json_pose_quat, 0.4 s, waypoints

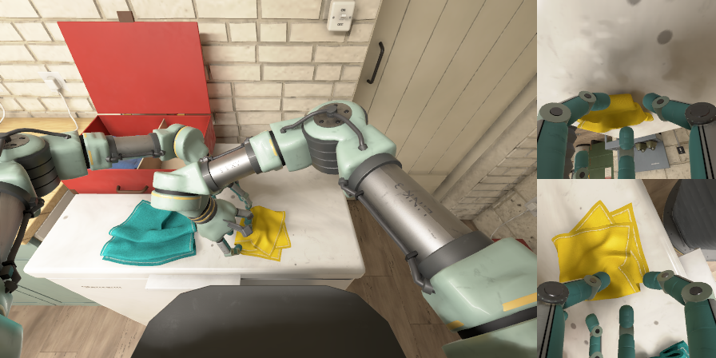R 389 80 67, 13 -34 -93, -49 79 -36, 43, tips 0 -29 147, 25 15 147, -25 15 147. L 498 85 47, -15 -50 -85, 99 -4 -15, 43, tips 0 29 147, 25 -14 146, -26 -15 146. Base. Head 0 48. Camera 106 3 601, 66 0 -75, 0 -100 0
{"right": {"position": [0.389, 0.080, 0.067], "rotation": [0.017, -0.263, 0.947, -0.187], "gripper": 0.043, "thumb": [0.000, -0.029, 0.147], "index": [0.025, 0.015, 0.147], "middle": [-0.025, 0.015, 0.147]}, "left": {"position": [0.498, 0.085, 0.047], "rotation": [0.127, 0.680, 0.681, -0.240], "gripper": 0.043, "thumb": [0.000, 0.029, 0.147], "index": [0.025, -0.014, 0.146], "middle": [-0.026, -0.015, 0.146]}, "base": [0.000, 0.000, 0.000], "head": [0.001, 0.839]}

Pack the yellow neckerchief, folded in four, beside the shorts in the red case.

{"right": {"position": [0.377, -0.021, 0.126], "rotation": [0.033, -0.361, 0.932, -0.015], "gripper": 0.042, "middle": [-0.025, 0.014, 0.147]}, "left": {"position": [0.505, 0.122, 0.088], "rotation": [0.098, 0.695, 0.692, -0.170], "gripper": 0.042, "thumb": [0.000, 0.029, 0.146], "middle": [-0.025, -0.014, 0.146]}}
